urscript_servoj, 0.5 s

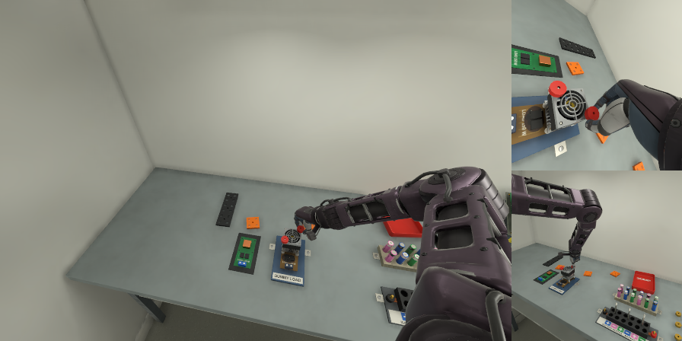R joints 78 66 -129 90 13 -14 86, 459 -358 110, 0 -1 -100, 99 14 0, 10, tips 12 23 105, 12 56 106, 5 37 56, -9 34 50, -18 34 45. Torso joints 879. Base. Camera 127 -40 758, 69 -30 -66, -41 -91 0
servoj([1.3611, 1.1557, -2.2568, 1.5780, 0.2186, -0.2503, 1.5042])
rq_move(222)
set_thumb([0.012, 0.023, 0.105])
set_index([0.012, 0.056, 0.106])
set_middle([0.005, 0.037, 0.056])
set_ring([-0.009, 0.034, 0.050])
set_little([-0.018, 0.034, 0.045])
set_torso([0.879])
set_base([0.000, 0.000, 0.0000])

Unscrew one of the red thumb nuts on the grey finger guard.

servoj([1.2837, 0.9474, -2.2095, 0.9553, -0.2433, 0.8667, 1.1312])
rq_move(255)
set_thumb([0.014, 0.029, 0.104])
set_index([0.014, 0.050, 0.105])
set_middle([0.005, 0.037, 0.057])
set_ring([-0.009, 0.035, 0.050])
set_little([-0.018, 0.034, 0.046])
set_base([0.000, 0.000, 0.0001])
